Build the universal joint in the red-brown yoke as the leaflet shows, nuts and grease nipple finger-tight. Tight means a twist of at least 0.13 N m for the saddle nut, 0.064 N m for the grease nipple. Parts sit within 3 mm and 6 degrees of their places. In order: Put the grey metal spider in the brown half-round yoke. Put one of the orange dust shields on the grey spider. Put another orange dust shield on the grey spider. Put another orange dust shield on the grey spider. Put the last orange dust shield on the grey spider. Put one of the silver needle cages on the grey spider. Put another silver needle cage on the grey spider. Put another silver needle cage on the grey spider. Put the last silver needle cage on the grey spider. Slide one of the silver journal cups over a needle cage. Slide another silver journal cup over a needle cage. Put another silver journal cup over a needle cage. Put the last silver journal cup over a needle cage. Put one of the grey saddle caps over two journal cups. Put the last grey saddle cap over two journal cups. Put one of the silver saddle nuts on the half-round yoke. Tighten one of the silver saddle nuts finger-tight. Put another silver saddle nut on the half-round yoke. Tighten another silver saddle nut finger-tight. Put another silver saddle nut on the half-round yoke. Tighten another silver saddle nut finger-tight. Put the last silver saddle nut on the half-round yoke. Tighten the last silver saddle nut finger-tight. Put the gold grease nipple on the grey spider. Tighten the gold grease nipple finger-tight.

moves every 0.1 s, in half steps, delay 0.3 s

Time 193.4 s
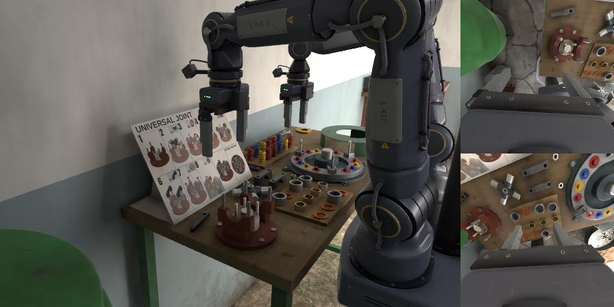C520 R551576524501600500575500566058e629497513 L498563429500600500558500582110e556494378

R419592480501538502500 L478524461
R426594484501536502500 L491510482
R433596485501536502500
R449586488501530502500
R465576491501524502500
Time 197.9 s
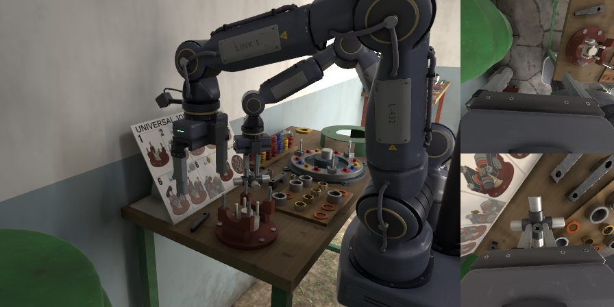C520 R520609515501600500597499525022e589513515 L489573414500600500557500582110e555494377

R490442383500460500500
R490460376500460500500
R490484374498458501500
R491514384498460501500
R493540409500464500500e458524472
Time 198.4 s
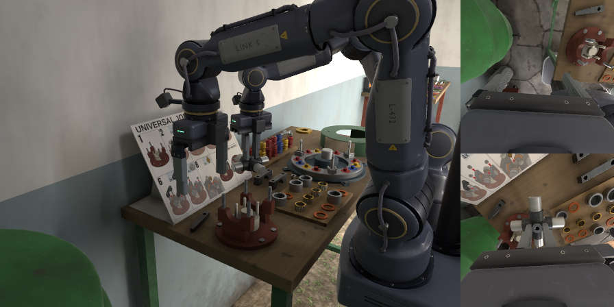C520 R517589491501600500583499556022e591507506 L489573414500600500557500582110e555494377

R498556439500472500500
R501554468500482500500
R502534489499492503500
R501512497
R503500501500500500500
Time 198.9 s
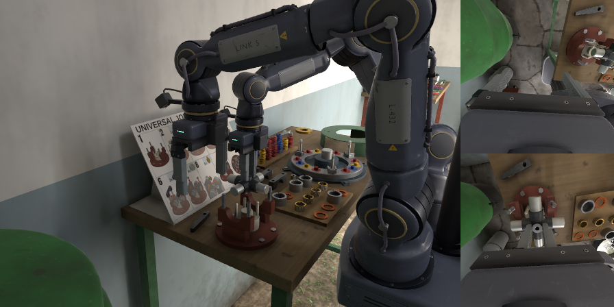C520 R514595464501600500560499580022e581511497 L489573414500600500557500582110e555494377

hold
hold
R503492501
hold
R503494501
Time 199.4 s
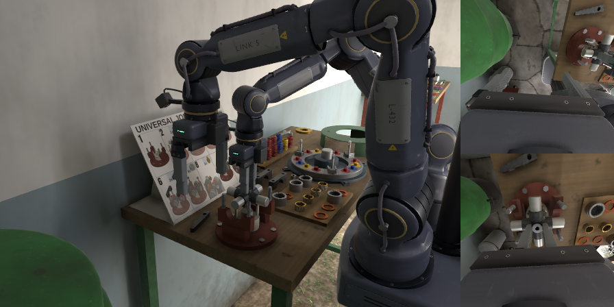C520 R514601463501600500557500582022e579513496 L489573414500600500557500582110e555494377

R503498501
R503502501
R503506501
R503510501
R503512501
R503512501
R504510501
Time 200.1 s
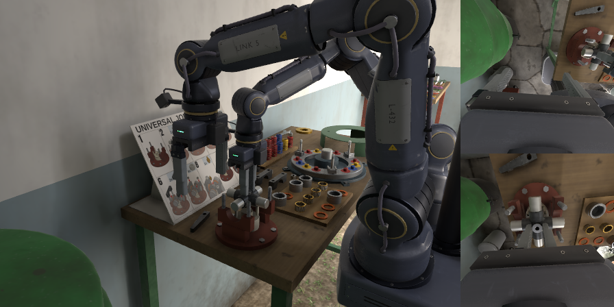C520 R514602463501600500557500582022e579513496 L489573414500600500557500582110e555494377

R504506501
hold
hold
R502502499500500500526
hold
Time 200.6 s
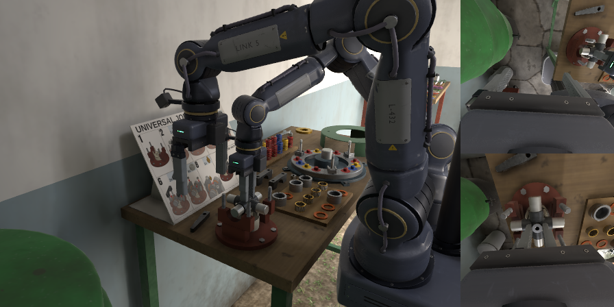C520 R514607463500600500557500582022e577515496 L489573414500600500557500582110e555494377

hold
hold
hold
hold
R505498502
R505492502
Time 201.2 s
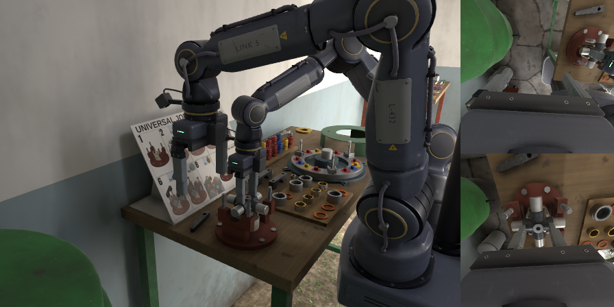C520 R514607463500600500557500582048e577515496 L489573414500600500557500582110e555494377

R508474504502496499500
R512452504504492499500
R533440514511478490500
R563440529521458480500
R594456545529438467500
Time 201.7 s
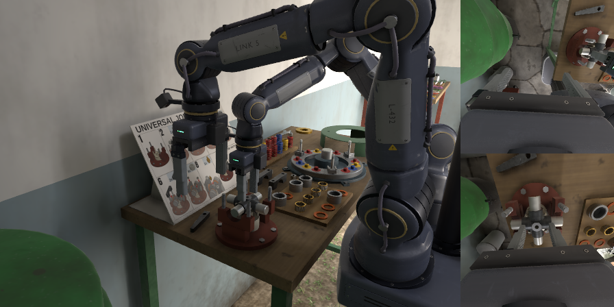C520 R515604464501600501556499583048e578514496 L489573414500600500557500582110e555494377

R617482554532430459500
R628504561530426451500e517490507
R633518563527426444500e508498510
R629530565522430437500
R628542561520434431500
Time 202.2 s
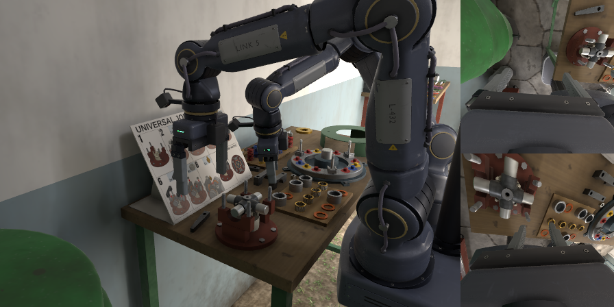C520 R535594473519595526510472595048e585508495 L489573414500600500557500582110e555494377

R622558559516438426500
R612572554513444423500
R592582544510452426500
R561582529507464440500
R538570516504478456500
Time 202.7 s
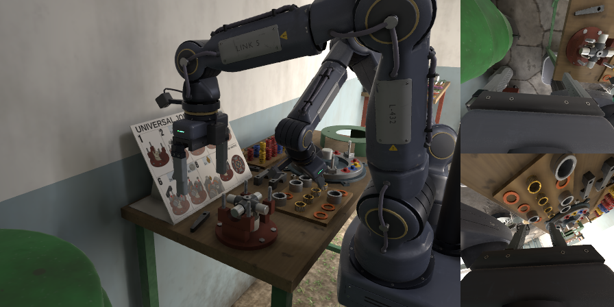C520 R566604488542569559439473575048e583510497 L489573414500600500557500582110e555494377

R520548508502490476500e457558492
R507524502e481530500
R504510501500498500500
hold
hold
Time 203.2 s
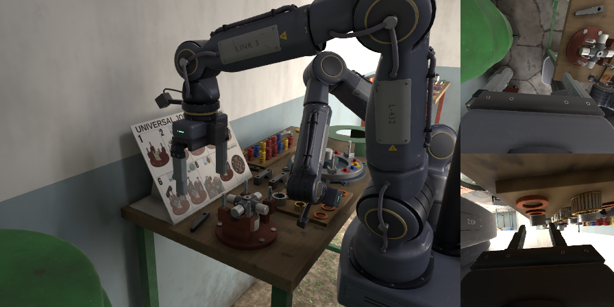C520 R578621494551546572418500557048e565529492 L489573414500600500557500582110e555494377

hold
R502504499
R502510499
R502518499
R502522499
R502516499
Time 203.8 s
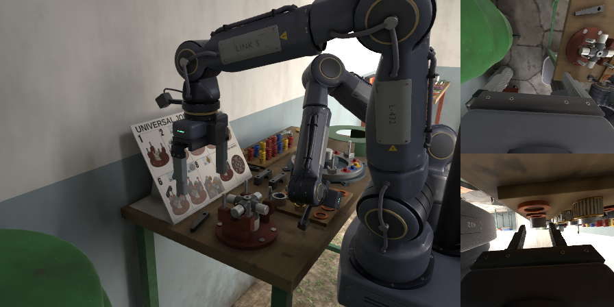C520 R578622493550547573418500557048e564530492 L489573414500600500557500582110e555494377

R501510502
hold
hold
hold
R502500499500500500460
